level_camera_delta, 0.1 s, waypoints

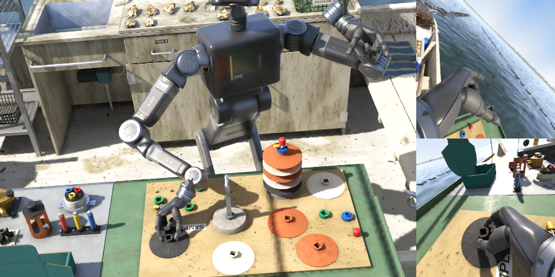R -253 1503 1309, 1 67 -74, -100 0 -1, 20, tips 16 23 124, 15 72 125, 6 43 74, -10 40 66, -21 39 60. L 430 994 1582, -16 23 -96, -99 -5 16, 72, tips 15 12 123, 15 -105 124, 6 -44 74, -10 -40 66, -21 -39 60. Base. Camera 1538, -5 64 77, 100 8 0

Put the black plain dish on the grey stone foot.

R500501499500499500493t500504500i500495500m500500500r500500500l500501500 L500500500500500500500t500500500i500500501m500500501r499500500l500500499 B500500500
